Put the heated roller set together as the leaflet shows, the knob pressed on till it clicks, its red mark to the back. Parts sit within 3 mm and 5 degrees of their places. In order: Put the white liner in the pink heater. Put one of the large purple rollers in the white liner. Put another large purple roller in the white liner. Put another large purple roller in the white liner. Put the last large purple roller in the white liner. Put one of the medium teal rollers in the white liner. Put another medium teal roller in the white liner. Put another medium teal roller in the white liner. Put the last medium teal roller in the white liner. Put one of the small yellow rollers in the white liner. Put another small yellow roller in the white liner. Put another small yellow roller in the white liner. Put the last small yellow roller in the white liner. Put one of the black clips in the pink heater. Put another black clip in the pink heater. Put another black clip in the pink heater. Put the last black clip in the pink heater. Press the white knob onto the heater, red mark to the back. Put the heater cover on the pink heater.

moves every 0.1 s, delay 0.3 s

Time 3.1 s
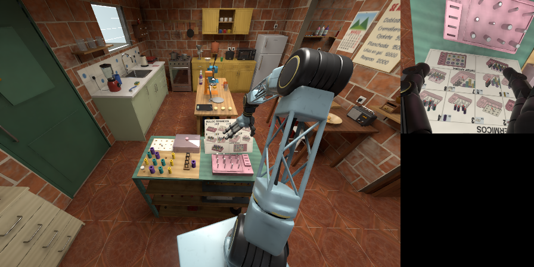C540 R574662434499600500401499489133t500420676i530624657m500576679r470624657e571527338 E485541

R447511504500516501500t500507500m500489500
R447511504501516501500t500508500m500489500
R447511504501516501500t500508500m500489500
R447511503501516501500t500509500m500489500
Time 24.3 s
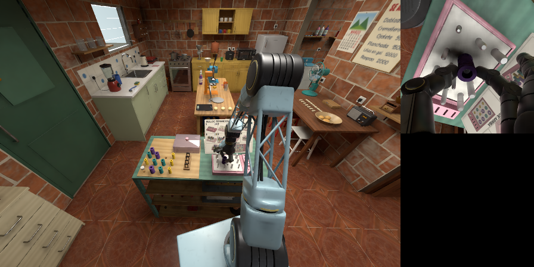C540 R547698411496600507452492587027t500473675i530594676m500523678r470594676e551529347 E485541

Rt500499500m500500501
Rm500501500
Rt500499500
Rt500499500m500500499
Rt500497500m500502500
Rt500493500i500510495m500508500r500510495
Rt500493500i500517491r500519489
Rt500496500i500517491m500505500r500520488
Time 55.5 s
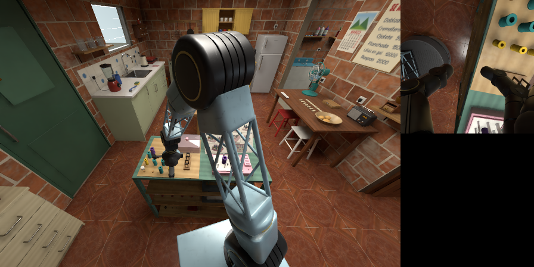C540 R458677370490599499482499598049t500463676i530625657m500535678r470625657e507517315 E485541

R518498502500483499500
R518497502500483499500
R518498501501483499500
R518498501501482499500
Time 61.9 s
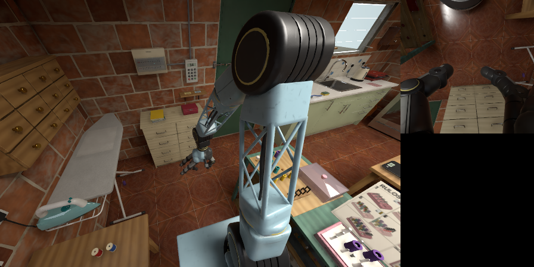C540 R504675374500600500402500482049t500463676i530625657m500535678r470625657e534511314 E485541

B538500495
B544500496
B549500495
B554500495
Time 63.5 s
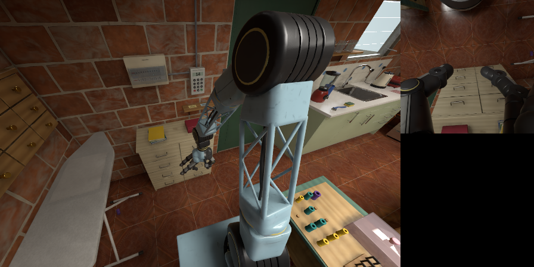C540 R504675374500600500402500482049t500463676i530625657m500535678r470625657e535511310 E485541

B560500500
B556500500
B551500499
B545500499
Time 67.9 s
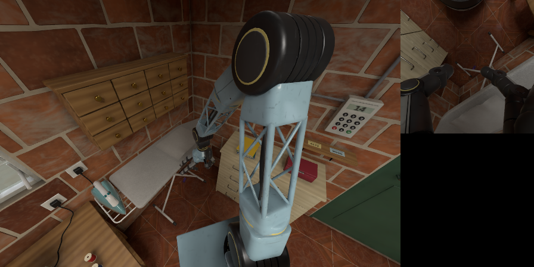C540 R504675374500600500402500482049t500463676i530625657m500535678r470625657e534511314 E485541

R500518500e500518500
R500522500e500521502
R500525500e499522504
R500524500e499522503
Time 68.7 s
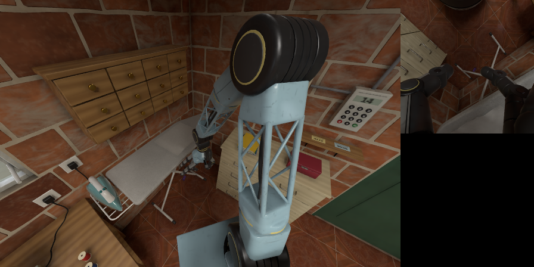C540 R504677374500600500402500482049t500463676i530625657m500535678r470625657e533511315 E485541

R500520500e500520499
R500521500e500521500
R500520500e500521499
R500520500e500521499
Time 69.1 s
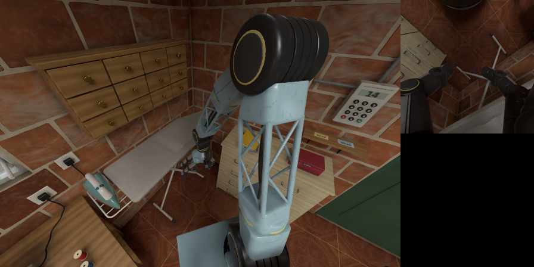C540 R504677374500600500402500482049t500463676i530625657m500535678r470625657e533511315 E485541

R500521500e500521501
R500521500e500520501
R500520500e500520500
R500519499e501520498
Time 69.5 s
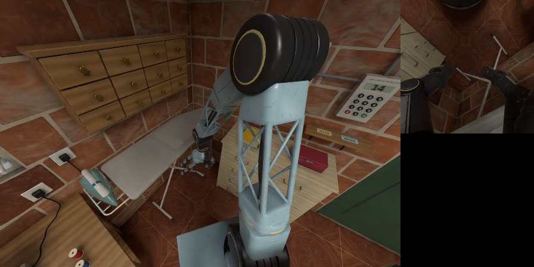C540 R504677374500600500402500482049t500463676i530625657m500535678r470625657e533511315 E485541

R500520500e501521499
R501521500e500521500
R500521500e499521501
R500520500e500520500
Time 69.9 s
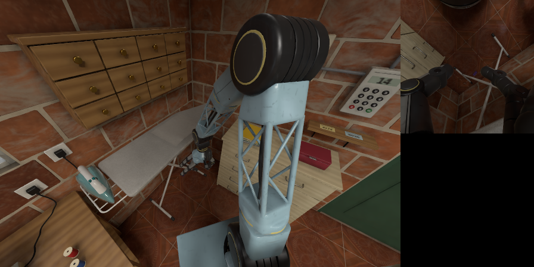C540 R504677374500600500402500482049t500463676i530625657m500535678r470625657e533511315 E485541

R500519500e500520499
R500519500e500520499
R500520500e500520500
R500520500e500520500
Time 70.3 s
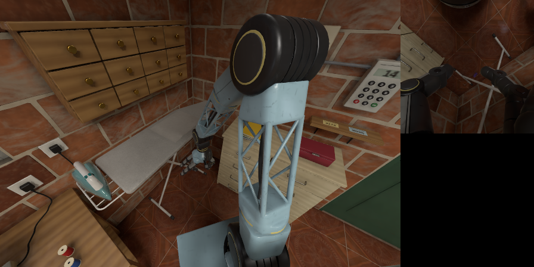C540 R504677374500600500402500482049t500463676i530625657m500535678r470625657e533511316 E485541

R500519500e500520499
R500521500e500520500
R500521500e500521501
R500520500e500520500
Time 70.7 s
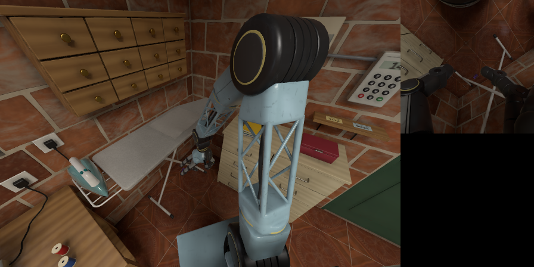C540 R504677374500600500402500482049t500463676i530625657m500535678r470625657e533511315 E485541

R500517500e501519497
R500514500e502518494
R501509500e501513495
R500505500e500506498
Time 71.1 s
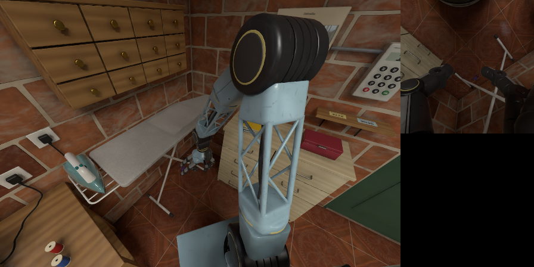C540 R504677374500600500402500482049t500463676i530625657m500535678r470625657e533511316 E485541

R500502500
hold
hold
hold
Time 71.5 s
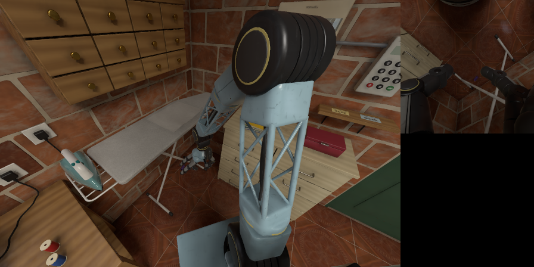C540 R504675374500600500402500482049t500463676i530625657m500535678r470625657e534511313 E485541

hold
R500502500
R500506500e500505501
R500510500e500510500
R500514500e500515499
R500517500e500518499
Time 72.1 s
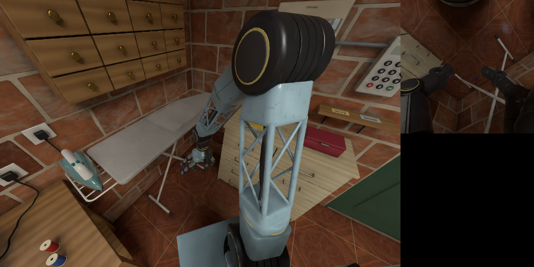C540 R504675374500600500402500482049t500463676i530625657m500535678r470625657e534511314 E485541

R500521500e500520501
R500524500e499521504
R500525500e499522504
R500523500e500522502
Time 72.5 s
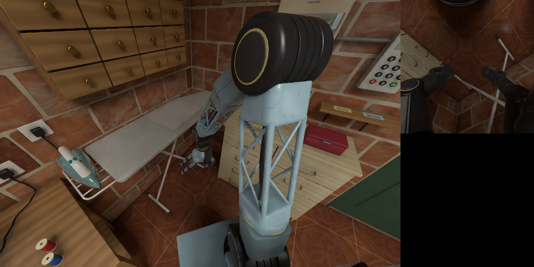C540 R504675374500600500402500482049t500463676i530625657m500535678r470625657e534511314 E485541

R500520500e500521499
R500521500e500521500
R500520500e500521500
R500520500e500520500
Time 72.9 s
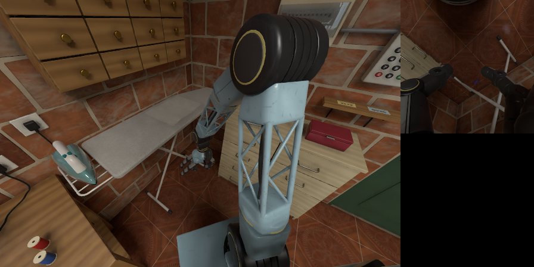C540 R504677374500600500402500482049t500463676i530625657m500535678r470625657e533512316 E485541

R500519500e500520499
R500521500e500521500
R500522500e500521501
R500521500e500520500
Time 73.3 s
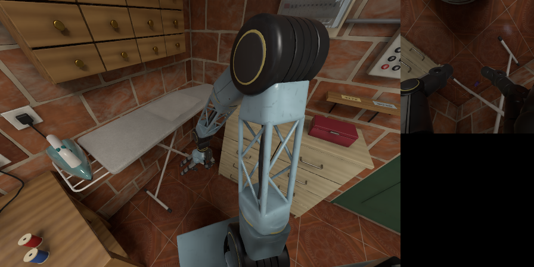C540 R504677374500600500402500482049t500463676i530625657m500535678r470625657e533512315 E485541

R501519500e500520499
R500520500e500520500
R500520500e500520500
R500519500e500520499
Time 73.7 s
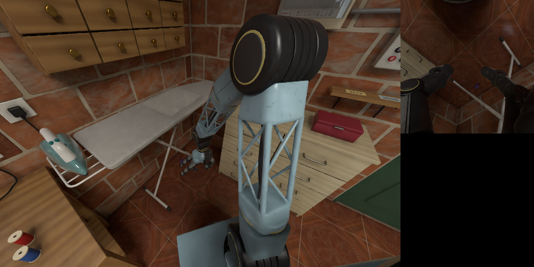C540 R504677374500600500402500482049t500463676i530625657m500535678r470625657e533512316 E485541

R500520500e500520500
R500520500e500520500
R500520500e500520500
R500520500e500520500
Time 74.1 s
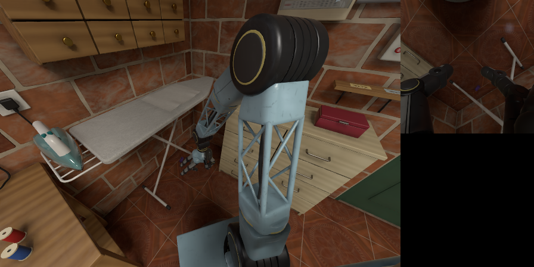C540 R504677374500600500402500482049t500463676i530625657m500535678r470625657e533512315 E485541

R500521500e500520500
R500520500e500520499
R500520500e501520499
R500520500e501520499
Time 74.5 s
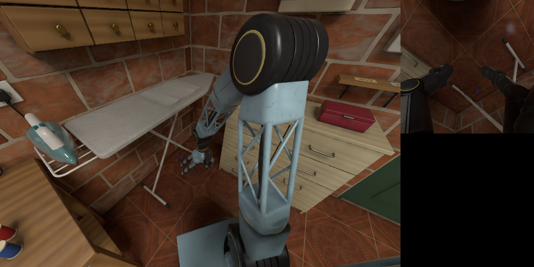C540 R504677374500600500402500482049t500463676i530625657m500535678r470625657e533512316 E485541

R501520500e500520499
R500521500e500520500
R500521500e500521500
R500518500e501520497
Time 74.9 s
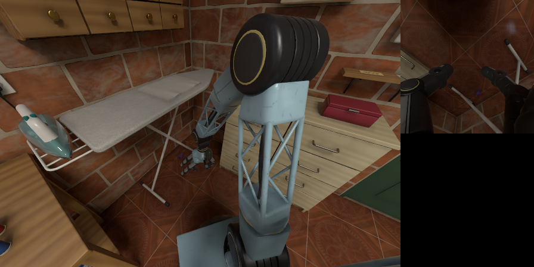C540 R504677374500600500402500482049t500463676i530625657m500535678r470625657e533512315 E485541

R500514500e502518494
R500511500e501514496
R500507500e500508499
hold
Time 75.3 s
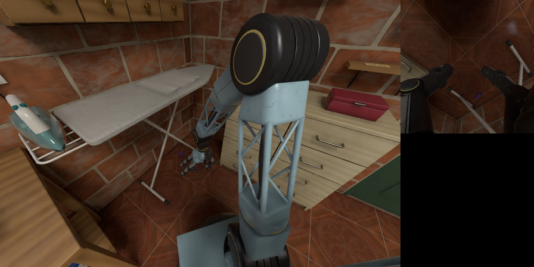C540 R504676374500600500402500482049t500463676i530625657m500535678r470625657e533512315 E485541

hold
R500502500
R498507505502500500500
R495514511504499501500
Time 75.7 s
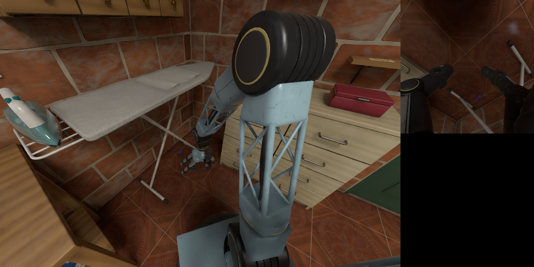C540 R504675374500600500402500482049t500463676i530625657m500535678r470625657e534511314 E485541

R491523517506499502500
R489530522507499503500
R487534526509499503500
R487536528510499503500
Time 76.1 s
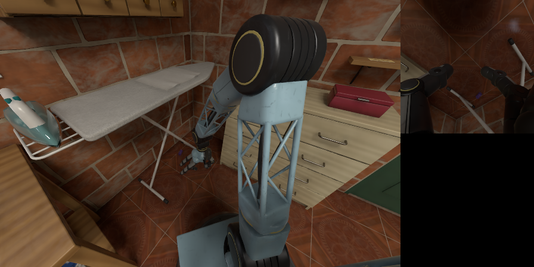C540 R503678376499600503402500481049t500463676i530625657m500535678r470625657e533512317 E485541

R486538527510499503500
R486538528511499503500
R486537528511499504500
R486536528511499504500
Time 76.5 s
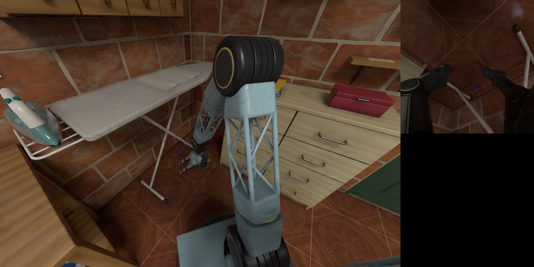C540 R497692387495599514402498480049t500463676i530625657m500535678r470625657e525520332 E485541

R488534526510499503500
R488531523509499502500
R492523518507499502500
R494515512505499502500
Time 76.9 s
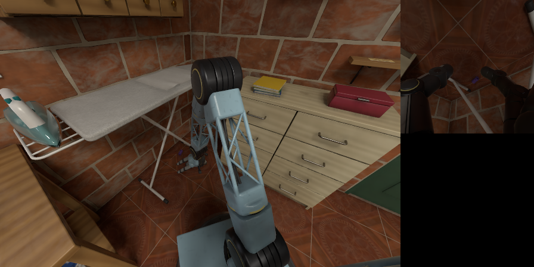C540 R491709400490596528402496479049t500463676i530625657m500535678r470625657e509533345 E485541

R497507506e494509506
R499503501502500500500e497504502
Re498501500
hold
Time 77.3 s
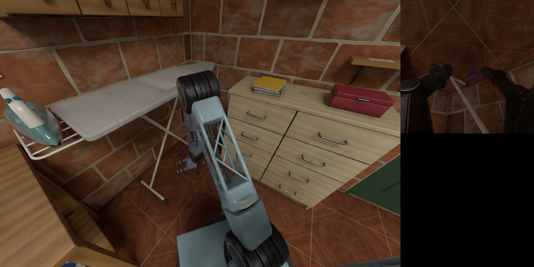C540 R487719408486592536403495477049t500463676i530625657m500535678r470625657e499544352 E485541

hold
hold
Re510499504
hold
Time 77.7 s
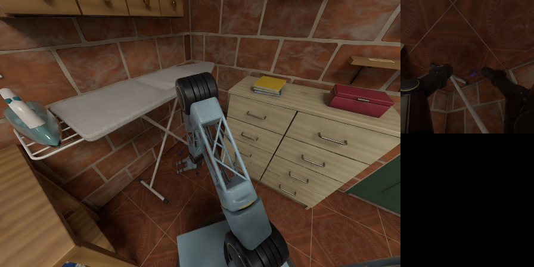C540 R487720408486592538403495477049t500463676i530625657m500535678r470625657e498545353 E485541

Re514499506
hold
R499505504501500501500e511505509
R496511509502499502500e508512515
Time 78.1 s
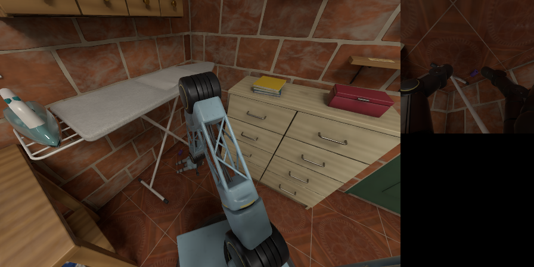C540 R487720408486592538403495477049t500463676i530625657m500535678r470625657e501544354 E485541

R494519515504499504500
R491526519506499505500
R490531523507499505500
R488532524508499506500
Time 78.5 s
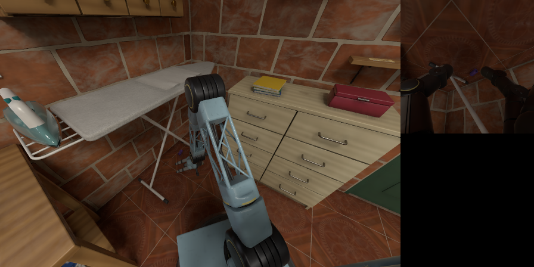C540 R485723411484590540403494476049t500463676i530625657m500535678r470625657e505547358 E485541

R489533525508499506500
R489533525508499506500
R488533525508499507500e507545527
R488533525508499507500e508546525
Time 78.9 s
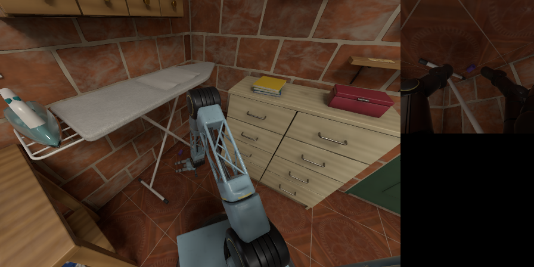C540 R481736421477584548404489474049t500463676i530625657m500535678r470625657e504561369 E485541

R489531526507500506500e504544520
R487528525507500505500e500541516
R487525525506501504500
R487522525505503504500
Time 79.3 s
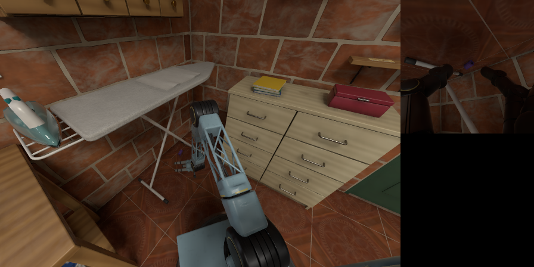C540 R475750433470577557406483472049t500463676i530625657m500535678r470625657e506580380 E485541

R486519525504504503500
R486517524503504502500
R486514523503504501500
R486512523503504500500
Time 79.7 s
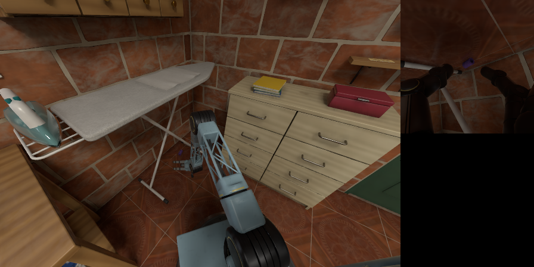C540 R469761444467570563406480474049t500463676i530625657m500535678r470625657e504597386 E485541

R486510522502505500500
R486509521501506500500e486516497
R487507521501506499500
R487506520501505499500
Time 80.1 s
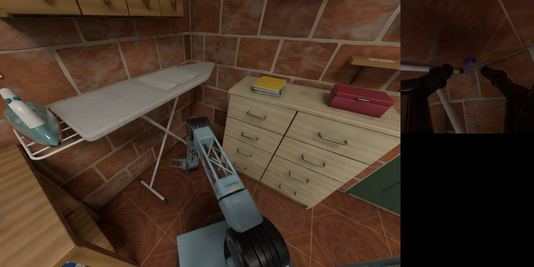C540 R463767455470567568404480479049t500463676i530625657m500535678r470625657e499607386 E485541

R487505519500505499500
R488505520500506499500
R487505519500506499500
R487505519500505499500
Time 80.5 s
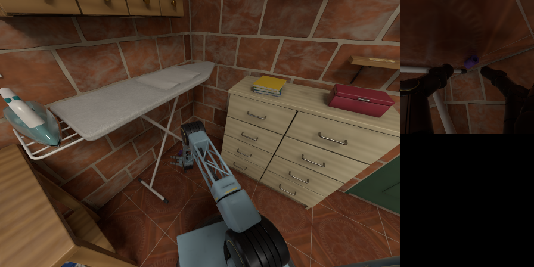C540 R458770464477567571403481487049t500463676i530625657m500535678r470625657e492613384 E485541

R488505519501505499500
R488506519501506499500
R487505519500506499500
R487505519500506499500e479520488
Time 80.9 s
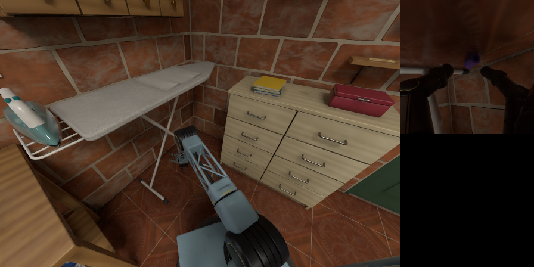C540 R453773473483567572402482495049t500463676i530625657m500535678r470625657e484619381 E485541

R487504519500506499500
R488505519500506499500
R488505517500505499500
R490504514501504499500
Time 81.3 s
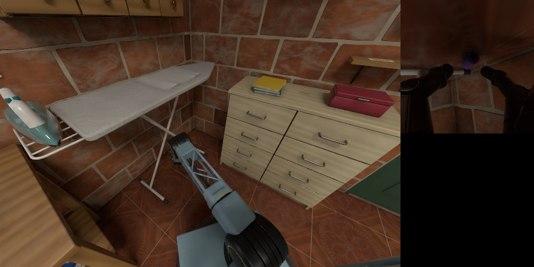C540 R448776481491567573402483504049t500463676i530625657m500535678r470625656e475628376 E485541

R493501509
R497500503
hold
hold
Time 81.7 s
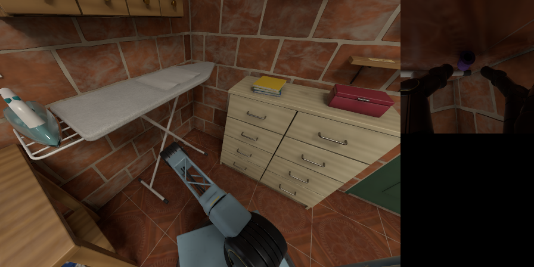C540 R443778488496567574402484510049t500463676i530625657m500535678r470625656e465639369 E485541

hold
hold
R501503505499501500500
R500506509499502500500
R498507510500502500500e498521495
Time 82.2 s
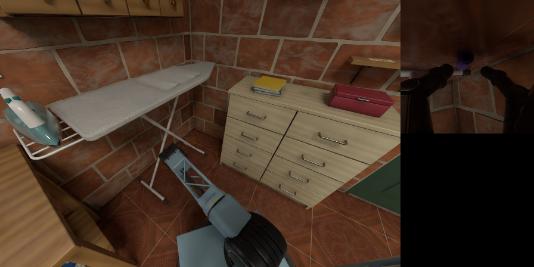C540 R443778489497567574402484510049t500463676i530625657m500535678r470625656e464641367 E485541

R498507510e504518499
R500507509e508515504
R500508507e511512507
R501506508500501500500e512510506
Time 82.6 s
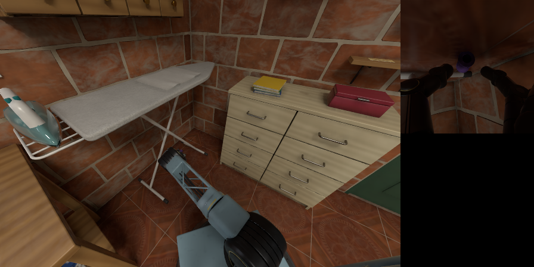C540 R443780492498568574402484512049t500463676i530625657m500535678r470625656e463647365 E485541

R501507507e511512506
R501507506e511511506
R502506506
R501505505
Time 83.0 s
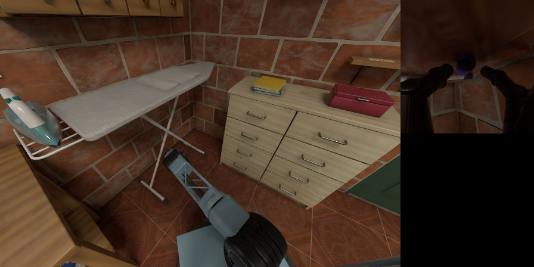C540 R443783495500568574402485514049t500463676i530625657m500535678r470625656e467653368 E485541

R500504503
R501503502
R500502501
hold
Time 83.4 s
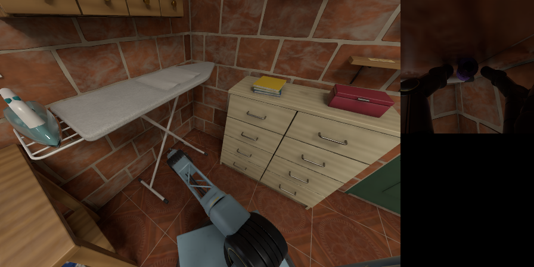C540 R443786497500568574402485514049t500463676i530625657m500535678r470625656e472657370 E485541

hold
Rt500502501m500496500
Rt500504501m500495500
Rm500495500
Rt500505500m500495500
Rt500506500m500495500
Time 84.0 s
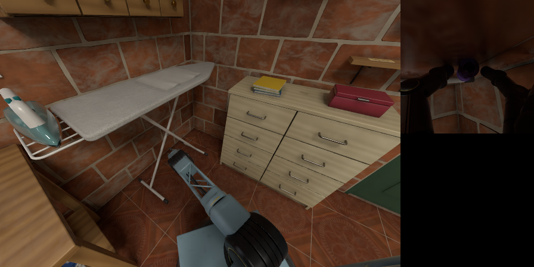C540 R444786498500568574402485514047t500464675i530625657m500535678r470625656e472657371 E485541

Rm500495500
Rt500506500m500495500
Rt500506500m500495500
Rt500506500m500499500
